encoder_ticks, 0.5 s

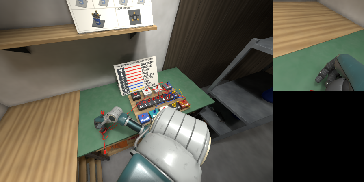R joints -8 13 -5 113 32 -63 11, 440 -83 853, -4 44 -90, 100 9 0, 13, tips 15 27 124, 15 67 125, 6 43 74, -10 40 66, -22 39 59. Torso joints 802. Base. Head -54 49. Camera 98 -66 1520, 39 -53 -76, -80 -59 0
1954,2196,1988,3330,2413,1332,2171,13,15,27,124,15,67,125,6,43,74,-10,40,66,-22,39,59,802,0,0,2048,1439,2606

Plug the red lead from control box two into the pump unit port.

1853,2180,2035,3339,2415,1489,2314,13,15,27,124,15,67,125,6,43,74,-10,40,66,-21,40,58,803,0,0,2048,1439,2606
